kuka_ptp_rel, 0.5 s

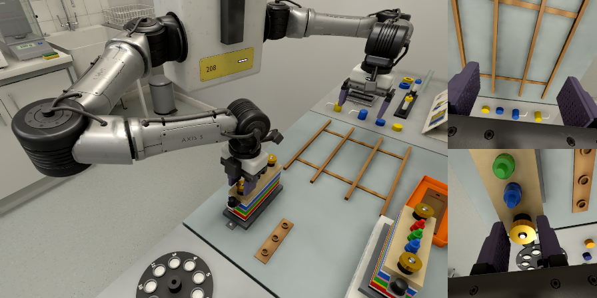R joints 80 49 -92 126 80 -86 154, 407 -190 978, -1 0 -100, 98 21 -1, 35. L joints 87 49 -81 120 91 -97 -4, 441 202 1078, 0 0 -100, -97 -25 0, 94. Torso joints 367. Base. Camera 733 -476 1418, -64 46 -62, 58 81 0

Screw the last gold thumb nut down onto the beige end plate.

R: PTP_REL {A1 2.37, A2 0.07, A3 -2.69, A4 0.40, A5 0.38, A6 1.72, A7 -63.73}
L: PTP_REL {A1 0.07, A2 0.01, A3 0.04, A4 0.02, A5 0.10, A6 -0.07, A7 0.01}
